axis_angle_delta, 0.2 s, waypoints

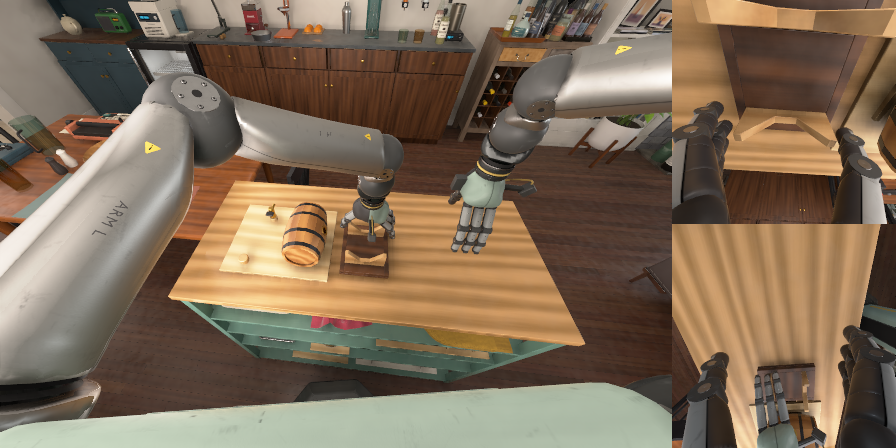R 479 -322 174, 0 0 -100, -99 17 0, 126, tips 0 -75 145, 23 74 147, 0 74 147, -23 74 147. L 568 -124 61, 24 -5 -97, 18 98 -1, 123, tips 0 72 146, 23 -75 146, 0 -69 148, -23 -75 146. Base. Camera 132 -7 607, 63 -4 -77, -6 -100 0

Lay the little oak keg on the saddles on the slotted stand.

right position: 0.0 0.0 0.0; thumb: 0.0 0.0 0.0; index: 0.0 0.0 0.0; middle: 0.0 0.0 0.0; ring: 0.0 0.0 0.0
left position: 0.0 0.0 0.0; rotation: 0.63 -0.76 -0.19 0.1; gripper: 12.6; thumb: 0.0 0.4 -0.1; index: 0.0 0.1 0.0; middle: 0.0 -0.5 -0.2; ring: 0.0 0.0 0.0
base: 0.0 0.0 0.0
